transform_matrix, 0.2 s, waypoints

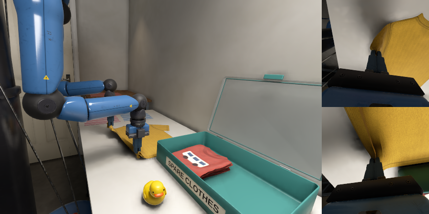R 357 -160 815, 0 0 -100, 100 -2 0, 4. L 302 118 858, 0 0 -100, 100 -1 0, 5. Base. Camera 108 -752 1169, 51 83 -22, 86 -51 6
right matrix: 0.016 1.000 -0.004 0.357 1.000 -0.016 -0.001 -0.160 -0.001 -0.004 -1.000 0.815; gripper: 0.004
left matrix: 0.006 1.000 0.001 0.302 1.000 -0.006 -0.002 0.118 -0.002 0.001 -1.000 0.858; gripper: 0.005
base: 0.000 0.000 0.000

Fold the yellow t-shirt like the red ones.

right matrix: 0.016 1.000 -0.005 0.362 1.000 -0.016 -0.001 -0.160 -0.001 -0.005 -1.000 0.821; gripper: 0.000
left matrix: 0.005 1.000 0.000 0.320 1.000 -0.005 -0.001 0.118 -0.001 0.000 -1.000 0.876; gripper: 0.007
